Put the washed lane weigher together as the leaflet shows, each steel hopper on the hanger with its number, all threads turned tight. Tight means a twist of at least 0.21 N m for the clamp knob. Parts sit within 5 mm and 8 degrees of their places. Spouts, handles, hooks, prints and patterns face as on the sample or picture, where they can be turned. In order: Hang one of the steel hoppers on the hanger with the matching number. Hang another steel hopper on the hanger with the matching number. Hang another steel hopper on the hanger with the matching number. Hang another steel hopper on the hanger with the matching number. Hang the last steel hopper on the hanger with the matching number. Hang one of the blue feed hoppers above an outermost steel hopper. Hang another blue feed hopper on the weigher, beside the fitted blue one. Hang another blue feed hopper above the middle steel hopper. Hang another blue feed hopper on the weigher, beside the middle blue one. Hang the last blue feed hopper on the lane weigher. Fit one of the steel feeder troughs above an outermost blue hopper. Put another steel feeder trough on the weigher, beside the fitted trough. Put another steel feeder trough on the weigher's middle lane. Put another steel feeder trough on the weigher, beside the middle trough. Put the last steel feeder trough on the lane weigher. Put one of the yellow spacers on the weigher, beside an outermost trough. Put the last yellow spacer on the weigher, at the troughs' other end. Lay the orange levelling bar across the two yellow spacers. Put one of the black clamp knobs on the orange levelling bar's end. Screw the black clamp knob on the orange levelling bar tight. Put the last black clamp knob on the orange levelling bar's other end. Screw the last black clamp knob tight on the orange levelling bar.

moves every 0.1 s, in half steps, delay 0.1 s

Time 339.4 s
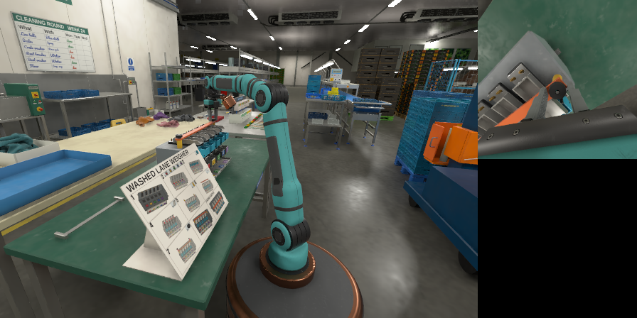C520 R460569619500600500565500576039

R501498499500440500500
R501496499501416501500
R501496499501388501500
R503496497501368501500
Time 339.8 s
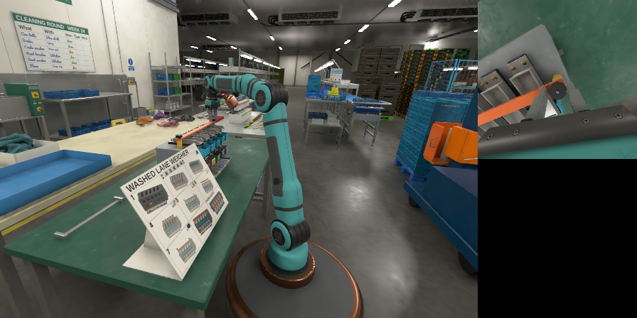C520 R460569619499600500533500594039

R503498497500352500500
R503498497501346499500
R501498499501344499500
R503496497501344501500
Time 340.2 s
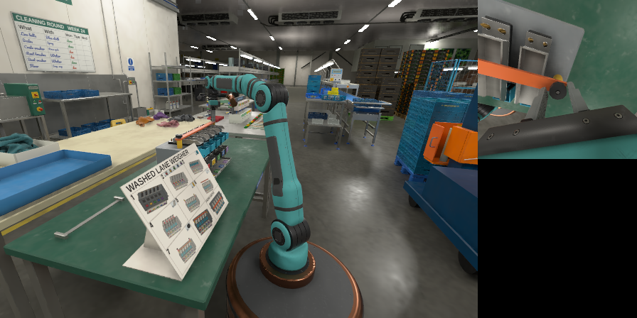C520 R460569619500600499456500590039

R503496497500344500500
R503496497500342500500
R503498500501342501500
R501498499501342501500
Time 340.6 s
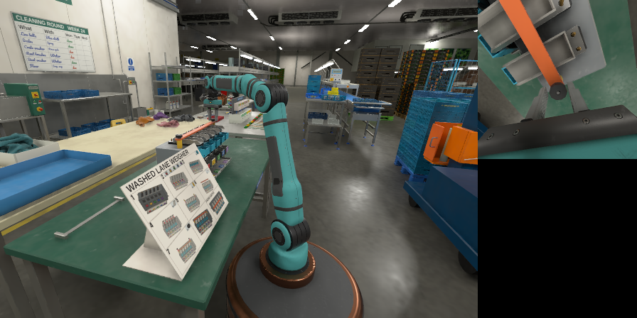C520 R460569619500600499404501528039

R504496499501344501500
R503496497500344500500
R503496497500344500500
R501498499500342500500
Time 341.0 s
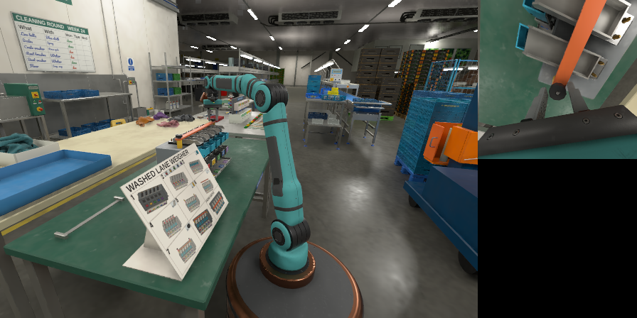C520 R460569619501600499414500449039

R503498500499342501500
R503496500499342501500
R504496499499344501500
R503498500500344500500
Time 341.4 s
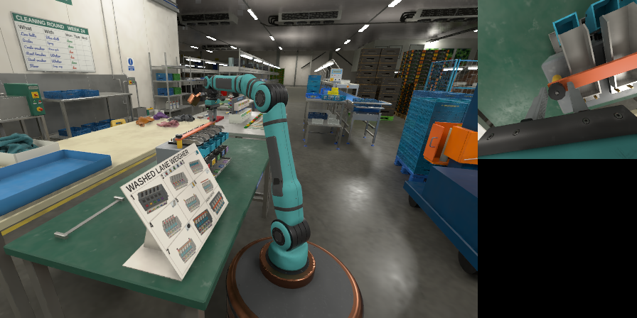C520 R460569619501600500480500402039

R503498497500344500500
R501498499500348500500
R501498499500372500500
R503498500500406500500
